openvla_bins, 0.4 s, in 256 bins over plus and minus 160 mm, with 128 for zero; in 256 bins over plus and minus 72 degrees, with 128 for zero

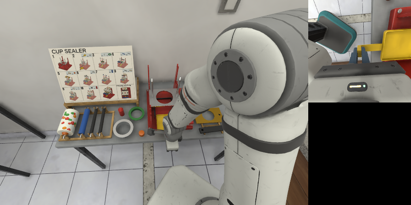R 73 207 688, 0 59 81, -6 -81 59, 11. Base. Head 36 53. Camera 735, 0 -60 -80

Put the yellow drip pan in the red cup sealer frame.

127 102 155 128 127 127 0 128 128 128 128 128
